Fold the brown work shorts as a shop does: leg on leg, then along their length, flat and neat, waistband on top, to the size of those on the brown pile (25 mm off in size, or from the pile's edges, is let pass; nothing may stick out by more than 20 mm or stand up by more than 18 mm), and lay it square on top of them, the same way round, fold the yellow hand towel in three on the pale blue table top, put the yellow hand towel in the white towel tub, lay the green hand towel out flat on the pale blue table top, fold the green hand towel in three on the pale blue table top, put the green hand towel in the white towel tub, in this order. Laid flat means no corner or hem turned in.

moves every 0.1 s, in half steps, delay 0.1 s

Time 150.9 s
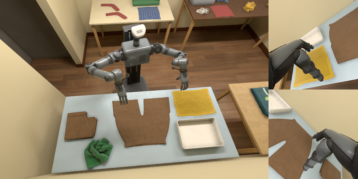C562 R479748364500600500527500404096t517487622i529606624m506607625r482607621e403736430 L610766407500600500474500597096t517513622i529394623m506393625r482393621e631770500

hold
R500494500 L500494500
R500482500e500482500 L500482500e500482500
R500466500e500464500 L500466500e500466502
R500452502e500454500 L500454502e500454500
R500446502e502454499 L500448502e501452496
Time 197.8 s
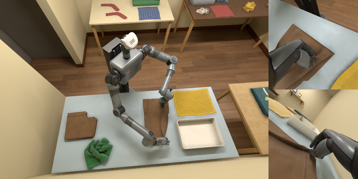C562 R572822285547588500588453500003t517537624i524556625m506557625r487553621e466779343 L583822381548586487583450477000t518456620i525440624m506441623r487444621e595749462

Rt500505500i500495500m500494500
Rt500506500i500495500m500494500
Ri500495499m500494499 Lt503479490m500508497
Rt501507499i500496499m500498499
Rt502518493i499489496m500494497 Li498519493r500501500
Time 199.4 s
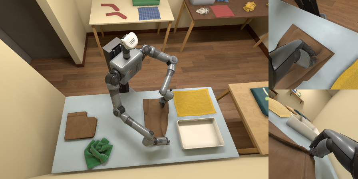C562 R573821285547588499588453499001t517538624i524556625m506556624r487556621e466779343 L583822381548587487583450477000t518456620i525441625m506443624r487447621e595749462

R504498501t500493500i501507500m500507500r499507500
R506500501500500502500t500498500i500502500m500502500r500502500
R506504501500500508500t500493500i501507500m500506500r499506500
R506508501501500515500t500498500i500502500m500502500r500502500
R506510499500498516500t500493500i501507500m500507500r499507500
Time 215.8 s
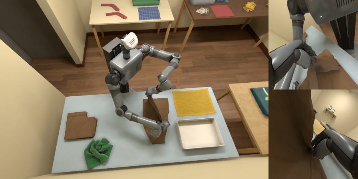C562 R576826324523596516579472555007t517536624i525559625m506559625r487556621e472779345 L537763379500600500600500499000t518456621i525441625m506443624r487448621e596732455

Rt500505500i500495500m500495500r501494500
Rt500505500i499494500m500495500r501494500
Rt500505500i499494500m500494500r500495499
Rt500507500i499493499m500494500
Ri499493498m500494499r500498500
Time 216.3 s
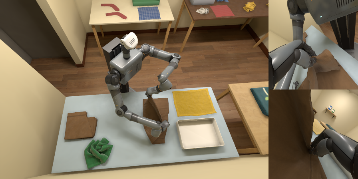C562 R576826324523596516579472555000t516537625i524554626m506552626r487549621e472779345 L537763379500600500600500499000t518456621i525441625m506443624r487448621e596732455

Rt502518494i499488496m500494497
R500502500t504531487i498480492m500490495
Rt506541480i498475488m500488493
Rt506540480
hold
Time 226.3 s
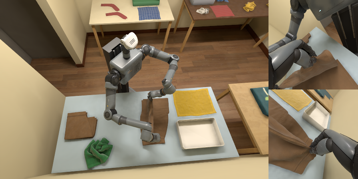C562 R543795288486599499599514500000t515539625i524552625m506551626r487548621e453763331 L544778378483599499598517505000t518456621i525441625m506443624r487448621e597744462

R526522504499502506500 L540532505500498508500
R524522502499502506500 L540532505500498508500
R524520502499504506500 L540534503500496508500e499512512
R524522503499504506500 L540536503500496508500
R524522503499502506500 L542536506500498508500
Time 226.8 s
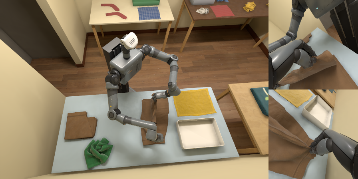C562 R550801289480598499598520497000t515539625i524552625m506551626r487548621e461763332 L554787378475597498597525507000t518456621i525441625m506443624r487448621e596749466

R522524503498502508500 L540536505500498508500
R522522501498504508500 L540538503500496508500
R522522503499504506500 L538538503500498508500
R522522503499502506500 L538536505500498508500
R520522503499502506500 L538536505501496506500
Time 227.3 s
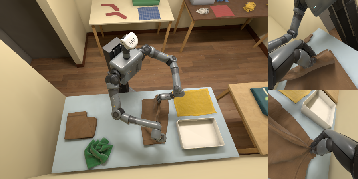C562 R555807290473596498596526494000t515539625i524552625m506551626r487548621e469763333 L565798379467594498594533509000t518456621i525441625m506443624r487448621e595754466

R520520501499502506500 L536536504501496506500
R520520503497502505500 L534536504501498506500
R520518503497502505500 L534534504499498506500
R520520503499502504500 L534534504499498506500e495504485
R520518501499502504500 L534534504501498504500
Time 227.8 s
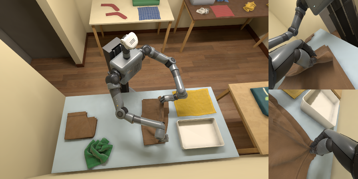C562 R561813290468595498594532492000t515539625i524552625m506551626r487548621e477762335 L575807380461592496591539512000t518456621i525441625m506443624r487448621e593757463

R518520502499502506500 L534532504501498504500
R518518502499502506500 L532530503501498506500
R518518502499502504500 L532530503501498506500
R518518502497502503500 L530528503501498504500
R516518500497504505500 L526526502
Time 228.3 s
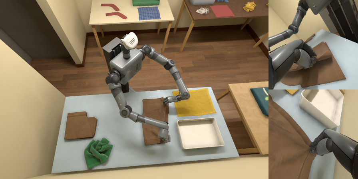C562 R566819291464593498593536490000t515540625i524552625m506551626r487548621e485761338 L584816381455589496588545514000t518456621i525441625m506443624r487448621e590759456

R516516502 L526524502500500502500
R514516501499502504500 L524522503500500502500
R510514500497502503500 L518518502502498500500
R508510502498502501500 L514512503
R506508501 L512508503
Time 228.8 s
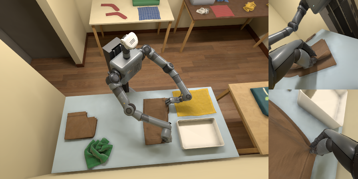C562 R569823291460592497591539487000t515540625i524552625m506551626r487548621e492759341 L590822381454589496587546515000t518456621i525441625m506443624r487447622e586759448

R506504501500502500500 L508506502500500500500
R504504501500502502500 L504504501
hold
hold
hold
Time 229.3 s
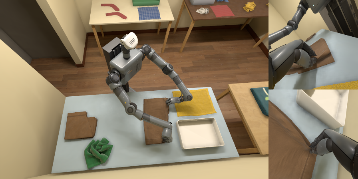C562 R570824291459591497591540486000t515540625i524552625m506551626r487548621e494759342 L591823381454588496587546515000t518456621i525441625m506443624r487447622e585759445

hold
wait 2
Ri498477489 L502500500
R502500500t505529487i499483492m500492495r500502500 L504500501t502483493i499516494m500507498r500499499
R504500499t503515495i499492497m500496498r500503500 L506500501t500499499i499506497m500501499r500495499
Rt502498499i501506500m500505499r499507500 L508502502500498498500t499509502i500500499m500497500r499493500
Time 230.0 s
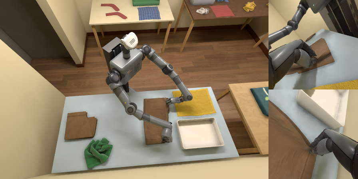C562 R571824291459591497591540486000t515540625i524552625m506552626r487548621e495758342 L592823381454588497587546515000t518456621i525441625m506443625r487446621e584758444

R506498501t502502499i500500499m500501499r500504500 L508502502499498496500t499510503i500499500m500498500
R505498503t501496499i501505499m500506499r499507500 L508500502499500496500t499513502i501494500m500495500r499494500
R505498503t501499499i500501499m500502500r500503500 L506498501t500507501i500496500m500497500r500497500
R504500499t501493498i501507498m500507500r499507500 L504500501500500498500t500507500i501494500m500494500r499494500
R506500499t500497500i500503500m500502500r500503500 L501500502501500496500t500501500i500498500m500498500r500497500
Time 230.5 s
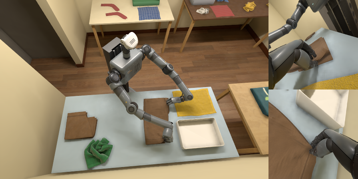C562 R572824291459591497591540486003t517537623i524557624m506557624r487556621e498757343 L594823382456590496588544516016t517470624i525437624m506437624r486438621e585758445

R506498501t500493500i501507500m500507500r499507500 L501500502501500496500t500505500i501494500m500494500r499494500
R505498503500498498500i500504501 L501500502501500496500t500502500i500498500m500498500r500498500
R506498501499498496500t500491500i501508500m500509500r499509500 L500500502499500494500t500507500i501493500m500493500r499493500
R504496499499500496500t500497500i500502500m500503500r500503500 L498498501499500494500t500502500i500498500m500498500r500498500
R502494500499502494500t500493500i501506500m500506500r499506500 L495498503500500492500t500507500i501494500m500493500r499493500
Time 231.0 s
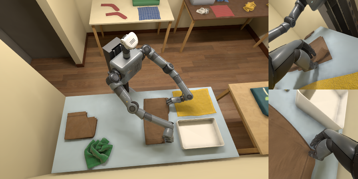C562 R574824291461592496591538487023t517527623i525566624m506567624r486567621e498757343 L594824382460592496590540516029t517476624i526430624m506430624r485430621e587759450

R504488501500502490500t500497500i500503500m500503500r500503500 L491496502500500492500t500502500i500498500m500498500r500498500
R502486500500502490500t500493500i501507500m500506500r499507500 L489496502500500490500t500507500i501494500m500493500r499494500
R502482500500502490500t500498500i500502500m500502500r500502500 L487496501500500490500t500502500i500498500m500498500r500499500
R502482500500502490500t500495500i500505500m500505500r500504500 L485496503502502490500t500507500i501494500m500494500r499494500e513494525
R502480500500502490500t500497500i500502500m500503500 L485496503502502492500t500502500i500498500m500499500r500498500e509494523
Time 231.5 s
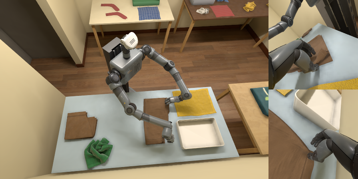C562 R575820291469595497594530485034t517521623i526572624m506572625r485573621e491760340 L592823383469595497594531516041t516482624i526424624m506424625r485424621e591759458

R500480500500502492500t500496500i500504500m500504500r500504500 L487496501500500492500t500507500i501493500m500494500r499493500e509494523
R500478500502502490500 L489498504500500492500t500502500i500498500m500498500r500498500
R498478501500506490500t500497500i500503500m500503500r500503500 L490498506500502492500t500507500i501494500m500493500r499494500
R494480501500510490500t500497500i500502500 L492500506500502492500t500502500i500499500m500498500r500499500
R492480500501512488500i500502500m500502500r500502500e461510489 L490500506500502492500t500507500i501494500m500494500r499494500
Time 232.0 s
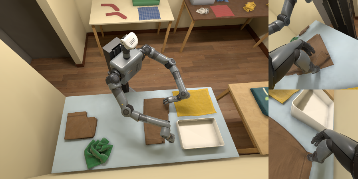C562 R575815291478597498596522481044t517517623i526577624m506578625r485577621e484763338 L589822384477597498596524515056t516489624i527417624m506417625r484417621e593757463

R485478501499514487500t500497500i500503500m500502500r500503500 L492500508500500492500t501502500i500498500m500498500r500498500
R483478504498514489500m500502500 L492498508499502494500t501507500i501493500m500493500r499493500
R481476504500512490500t500497500i500502500m500502500r500502500 L493500511499502494500t500502500i500497500m500498500r500497500
R477474503501512488500i500502500m500502500r500502500 L493500511502502492500t500507500i501493500m500493500r499493500
R475474502501512488500t500498500i500502500m500502500r500502500 L493502511502502492500t500503500i500498500m500498500r500498500
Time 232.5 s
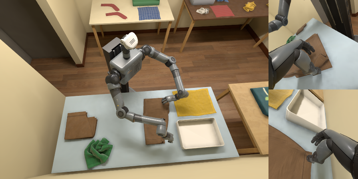C562 R571808292489599500595511469051t517513623i527580624m506580625r484581621e472767336 L587823386484599498598516513068t517495624i527411625m506411625r484411621e594756468

R472474504500512490500i500502500m500502500r500502500 L493502513499502494500t500507500i501493500m500493500r499493500
R472476504498512489500t500498500i500502500m500502500r500502500 L495502513499502494500t500503500i500497500m500497500r500497500
R476480505500510492500 L497500512501500494500t500507500i501493500m500492500r499492499
R481482502499508494500 L498500508501500496500t500503500i500497500m500497500r500497499
R487490501501506496500 L499502506t500505499i500495500m500494500r499494500
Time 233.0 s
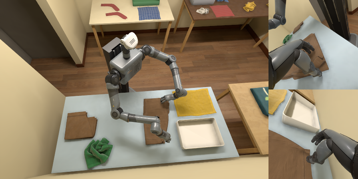C562 R565802293499600500591501459056t517511623i527583624m506583625r484583621e461770336 L586823390490599499599510512086t517505624i528402625m506402625r483402621e595756472

R492494500 L499502504500500498500r500497500
hold
R500498500500500500500
hold
hold
L498498501500500498500m500501499
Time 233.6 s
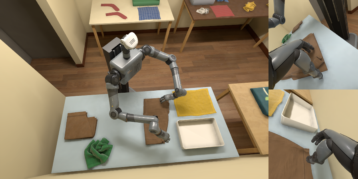C562 R563801293500600500590500457056t517510623i527583624m506583625r484583621e460771336 L586823390491600499599509512093t516508623i529399625m506398625r483399621e595756473

L496496501499500494500t500498501i500502500m500502500r500502500
R500500502 L493496503501500488500t500495501m500501500
L489496504502500482500t500496500i500503500m500503500r500503500
L487494505503498478500t500497501m500501500r500503500
L488494506504498474500t500489501i500507501m500504500r500505500
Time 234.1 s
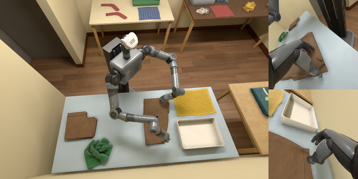C562 R563801293500600500590500457056t517510623i527583624m506583625r484583621e460771336 L584822391504600501599496513086t517504624i528402625m506401624r483402621e596753475

L490496506504498474500t500497500i500504500m500504500
L493496504502498474500t500495500i500503500m500502500r500504500
L493498504502498472500t500506498i500499499m500502500
L495498503504500474500t500500499i500502500m500505500r500503500
L499500504504500482500t500496500i500504500m500503500r500504500e503488495
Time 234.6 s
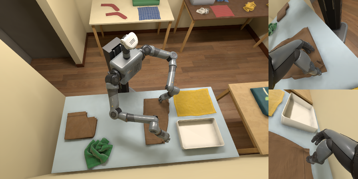C562 R563801293500600500590500457056t517510623i527583624m506583625r484583621e460771336 L583822392529596504595471514077t517500624i528406625m506406624r483407621e597750477

L505502503502500490500t501482501i499511501m500506500r500505500
L519502505499500494500t500497500i500502500m500501500r500502500
L527504506t500505499i500498500r500498500
L532502505
L532502503i500497499
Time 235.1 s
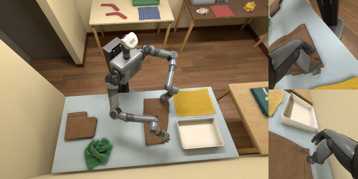C562 R563801293500600500590500457056t517510623i527583624m506583625r484583621e460771336 L588822394534594504593466514071t517496624i528409625m506408624r483409621e598748477

L528502502
L526500504
L524500503
L524502503
L522502501i500501501
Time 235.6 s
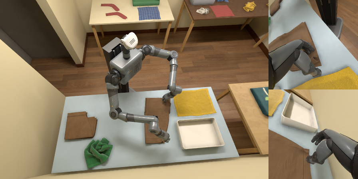C562 R563801293500600500590500457056t517510623i527583624m506583625r484583621e460771336 L595822394534594504593466514074t517498623i528407624m506408624r483409621e598748478

L522500501i500502501m500501500
L522500503
L522502503
L518502502i500502500
L514500501
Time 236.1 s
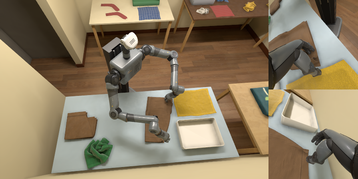C562 R563801293500600500590500457056t517510623i527583624m506583625r484583621e460771336 L600822395534594504593466514073t517498623i528408625m506409624r483409621e598748477

L510500502i500502500
L506502501
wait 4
L502500500m500499500
L500498500
L500496500
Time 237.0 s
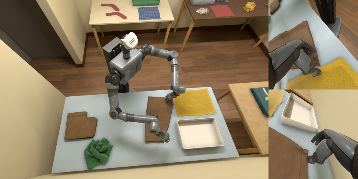C562 R563801293500600500590500457056t517510623i527583624m506583625r484583621e460771336 L602822395534594504593466514073t517498623i528409625m506408624r483408621e598747477

L500494500502500500500
L500494498
L499494498i500499500
L502496499
L506498499
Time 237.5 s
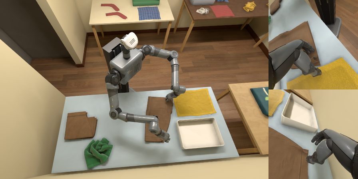C562 R563801293500600500590500457056t517510623i527583624m506583625r484583621e460771336 L602821394534594505593466514073t517498623i528409625m506408624r483408621e598747477

L513500499
L518500500
L523500499
L525500500
L523500499
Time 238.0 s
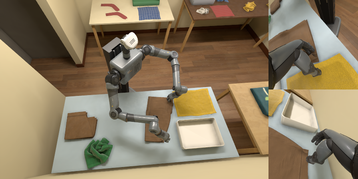C562 R563801293500600500590500457056t517510623i527583624m506583625r484583621e460771336 L607821394534594505593466514073t517498623i528409625m506408624r483408621e598747476

L520500501
L518500500
L518500500
L518500500
L518500500m500501500
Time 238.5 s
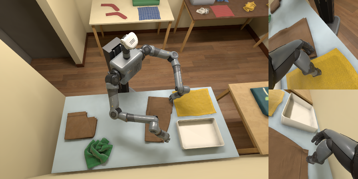C562 R563801293500600500590500457056t517510623i527583624m506583625r484583621e460771336 L613821394534594505593466514073t517498623i528409625m506408624r483408621e598747474

L516500500
L515500499
L510500500
L506500501
L502500500
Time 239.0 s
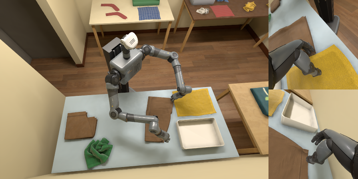C562 R563801293500600500590500457056t517510623i527583624m506583625r484583621e460771336 L616821394534594505593466514073t517498623i528409625m506409624r483408621e598747473

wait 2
L500502500
L500504500
L500508500
L500508500
L500508502
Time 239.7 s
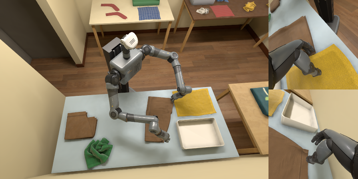C562 R563801293500600500590500457056t517510623i527583624m506583625r484583621e460771336 L616822394534594505593466514073t517498623i528409625m506409624r483409621e598747473

L500510502
Lm500498501e500496498
hold
hold
Lm500496501
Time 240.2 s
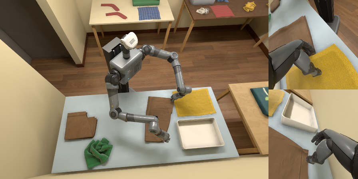C562 R563801293500600500590500457056t517510623i527583624m506583625r484583621e460770336 L616822394533594505593466514071t517498623i528410625m506411624r483409621e598747473

hold
Lm500495500r500499501
Li500498500
Lm500495500
Lm500496501
Lm500497501
L502504500t500499500r500500499
R502500500 L500500500500498500500
R505498503500502500500 L500490500500496502500t500498500i500501500m500501500r500501499
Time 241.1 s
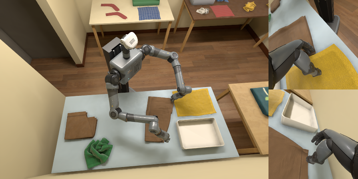C562 R563801293500600500590500457056t517510623i527583624m506583625r484583621e460770336 L616822394533594505593467514073t517498623i528409625m506407625r483408621e598747473

R508496508 L500474502498492508500t500495501i500502500r500505500
R511494513500504500500 L498456501495488511500t500498500i500501500r500503500
R514494520500506500500 L498450500495484513500t500498500r500503500
R517492523500506500500 L498450500492480515500t500492500i500504500m500502500r500502500
R521492525500506500500 L500456498493472513500t500499500i500502500r500501500
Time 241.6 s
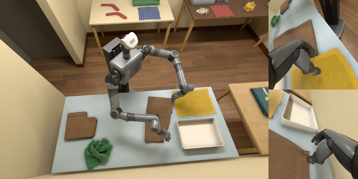C562 R566799296500600500589500454056t517510623i527583624m506583625r484583621e463771337 L615813394524597505594476525068t517494624i527410625m506408625r484412621e599744476

R522490528500506500500i500499500r500499500 L501462496494466509500t500497500r500501500
R524490528500508500500 L501466494495466505500t500491500i500505500m500504500
R524488528500508500500t500501500m500499500 L502466490495466505500t500501500i500502500m500504500r500501500e504480517
R523490526500508500500 L503470488494464507500t500498500i500502500m500502500e502486519
R522492528500508500500t500502500 L503472486494464507500t500504500m500503500r500502500e500492518
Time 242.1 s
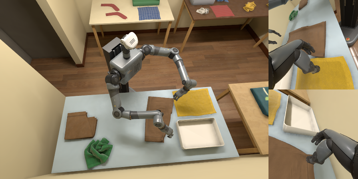C562 R573796304500600500585500448056t517511623i527582624m506583625r484583621e468772338 L615803392515599505583485554057t517488624i527415625m506413625r484414621e599740483

R522490528498508500500t500501500 L502476484495466505500e501492515
R522488528498506500500i500499500 L502478482495466505500i500502500r500502500
R522490528500506500500 L505480481495464505500t500497500i500501500
R525490526500508500500m500499500r500499500 L503482476495464505500t500492500i500503500m500501500r500502500
R525490526500508500500 L504486474495466505500t500498500i500501500
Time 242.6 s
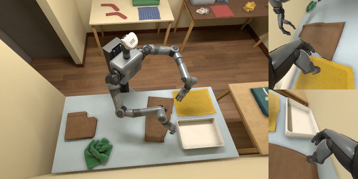C562 R579794311500600500581500442054t517512623i527582624m506582625r484583621e475772340 L616796387508600504560492579056t517489624i527416625m506415625r484416621e599739486

R522490528500508500500 L504488474494466507500t500494499i500505499m500504499r500502500
R521490525500506500500 L504490474495468505500t500503500i500501500m500502500
R519492523500506500500t500501500 L504494474495470503500t500503500m500502500
R516494520500506500500 L503496476495476503500i500499500r500501500
R513494515500504500500 L502498482497482503500
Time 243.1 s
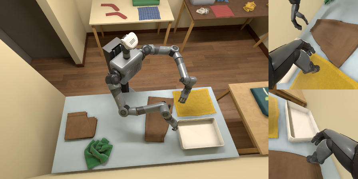C562 R585792318500600500577500437053t517512623i527582624m506582625r484582621e481772342 L617794380502600502534498594052t517487624i527419625m506418625r484418621e599739486

R508496510 L501500488498488501500
R503498505500502500500 L502500492498492500500
L500500498
R500500500
R500500500
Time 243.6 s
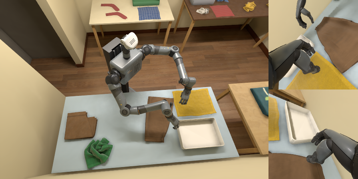C562 R586791320500600500576500435053t517512623i527582624m506582625r484582621e482772343 L617794378501600501526499597052t517488624i527419624m506419625r484419621e599739485

L500500500
hold
B500500493
B500500479
R499500498 L499500498 B500500462
B500500448
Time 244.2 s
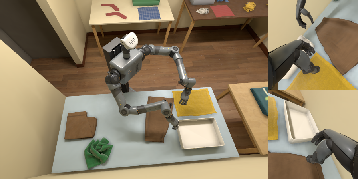C562 R582791316500600499574500432053t517512623i527582624m506582625r484582621e476772343 L614794373501600500529500596052t517488624i527419624m506419625r484419621e601739478

R495500495 L495498495 B500500439
R495500497 L497498497 B500500432
B500500429
B500500428
L498500500 B500500431
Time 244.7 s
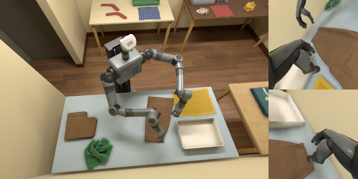C562 R545791294500600500555500417053t517512623i527582624m506582625r484582621e449772346 L591794341501600500552499586052t517488624i527419624m506419625r484419621e604739446

B500500437
B500500447
L501498502 B500500459
R503498503 L503500503 B500500473
L505500503 B500500488
